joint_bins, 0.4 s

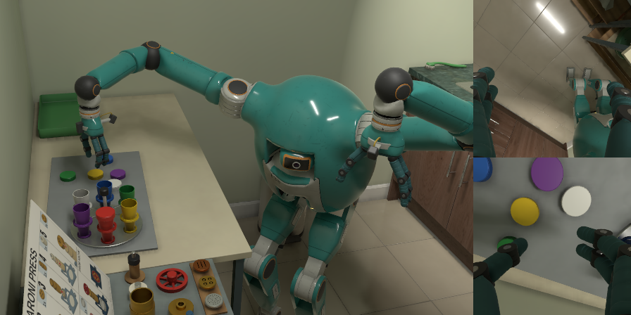R joints 101 112 -75 95 106 -85 -67, 445 -529 867, -1 0 -100, 26 97 0, 57, tips 0 -38 146, 12 37 146, -12 37 147. L joints 155 92 -89 95 -62 115 -50, 446 341 1092, 0 0 -100, 0 -100 0, 126, tips 0 75 145, 12 -74 147, -12 -74 147. Torso joints 337. Base. Camera 1442 591 1692, -75 -45 -49, -54 84 5

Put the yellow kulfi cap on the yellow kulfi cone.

109 142 110 128 134 160 104 117 128 128 128 128 128 128 128 128 128 128 128 128 128 128 128 128 255 128 128 128 128 128 128 128 128 128 128 128 128 128
